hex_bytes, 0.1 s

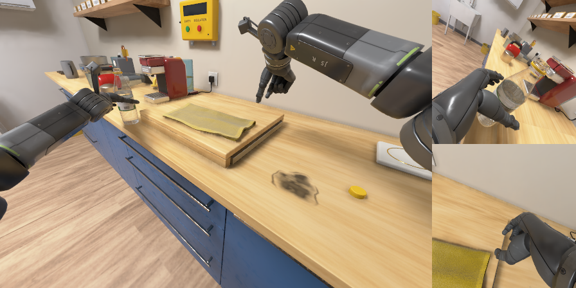R 158 143 527, -17 95 27, 71 -7 70, 23, tips 15 20 124, 15 72 126, 6 44 75, -10 40 66, -21 39 60. L -363 200 646, 37 32 87, 92 0 -39, 96, tips 15 12 123, 21 -106 124, 4 -106 125, -13 -107 122, -27 -101 104. Head -4 16. Camera 297, 1 53 85, 100 -2 0

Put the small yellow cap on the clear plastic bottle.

800800800800800800C4780080080080080080080080080080080080080080080080080080080080080007A8007E680080082680080081A80080081A80080080D80D800800
